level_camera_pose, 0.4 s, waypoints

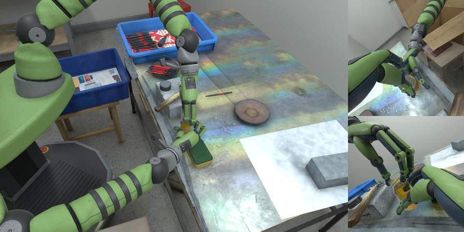R 41 729 637, -3 44 90, 96 -23 15, 52, tips 15 10 148, 23 76 144, 5 76 144. L 47 662 636, 0 100 0, -16 0 99, 43, tips 17 -12 147, 23 -69 143, 6 -70 143. Camera 1462, 0 72 69, 100 0 0
R510682409497544590596477515052t500500500i500500500m500500500 L512666409500600500484500599043t500500500i500500500m500500500

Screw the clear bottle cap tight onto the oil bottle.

R510682410496544590596477516037t502521501i499481495m500489497 L512668409500600500512500599028t500473500i498516495m500509497
